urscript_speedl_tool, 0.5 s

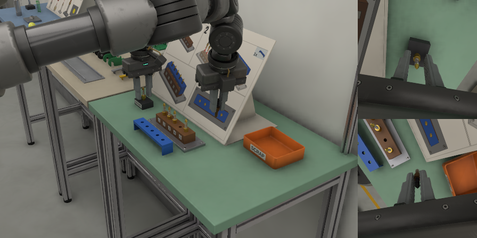R 91 489 957, -4 97 23, 95 -4 32, 11. L -115 579 1219, 0 100 0, -85 0 -53, 26. Base. Camera 620, 0 48 88, 100 1 0

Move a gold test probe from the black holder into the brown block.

speedl(in_tool([-0.088, 0.203, -0.006, -0.11, 0.42, 0.43]), a=5) # right
rq_move(255) # right
speedl(in_tool([0.000, 0.000, 0.000, 0.00, 0.00, 0.00]), a=5) # left
rq_move(195) # left
set_base([0.000, 0.000, 0.000])
